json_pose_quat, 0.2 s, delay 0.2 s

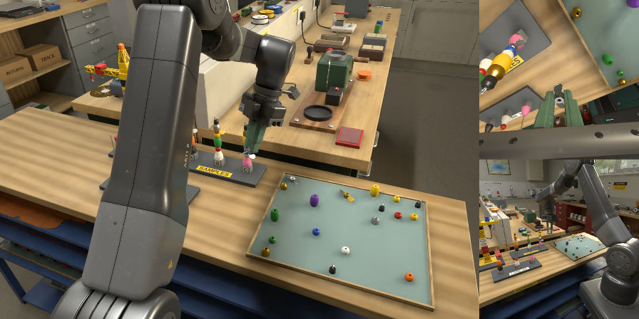R 566 163 158, -33 9 -94, -25 -97 0, 13. Base. Camera -19 -256 624, 64 50 -58, 60 -80 -3
{"arm": {"position": [0.566, 0.163, 0.158], "rotation": [0.023, -0.976, 0.126, 0.173], "gripper": 0.013}, "base": [0.000, 0.000, 0.000]}

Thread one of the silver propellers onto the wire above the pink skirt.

{"arm": {"position": [0.535, 0.198, 0.179], "rotation": [0.052, -0.945, 0.277, 0.166], "gripper": 0.009}}
